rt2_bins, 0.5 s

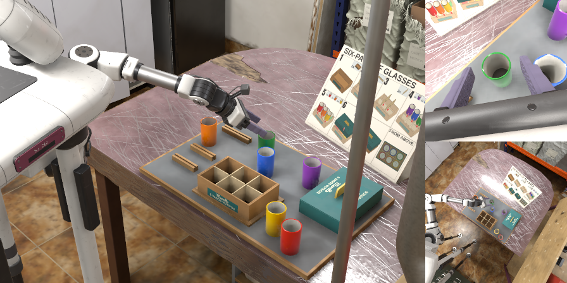R 770 -297 144, 51 -58 -63, -75 -66 0, 68. Base. Camera -666 -967 1175, 71 41 -57, 50 -87 -1

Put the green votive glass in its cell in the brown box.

0 129 130 124 128 127 126 97 128 128 128
